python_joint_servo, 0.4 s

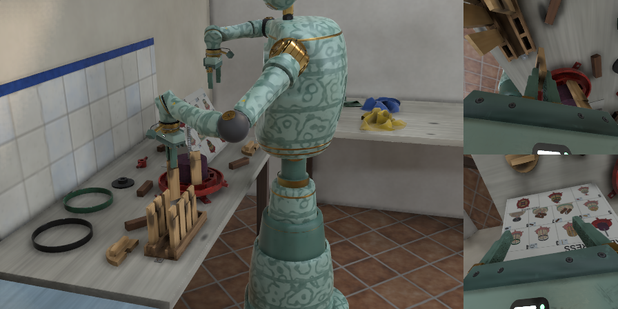R joints 119 85 -118 123 -123 105 -164, 338 -400 328, 0 0 -100, 20 98 0, 110. L joints 46 50 -53 106 102 -113 -55, 425 263 202, 2 -7 -100, 67 -74 6, 10. Torso joints 451. Base. Camera 115 1821 821, 6 -93 -35, -100 -6 -2
right.servo_j([2.072, 1.479, -2.066, 2.142, -2.142, 1.834, -2.865])
right.gripper.move(0.110)
left.servo_j([0.806, 0.865, -0.927, 1.851, 1.772, -1.975, -0.957])
left.gripper.move(0.010)
torso.move(0.451)
base.move(0.000, 0.000, 0.000)

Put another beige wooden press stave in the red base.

right.servo_j([2.072, 1.480, -2.066, 2.141, -2.141, 1.833, -2.866])
left.servo_j([0.902, 0.657, -0.985, 1.801, 1.874, -2.089, -1.388])
left.gripper.move(0.000)
base.move(0.000, 0.000, 0.001)
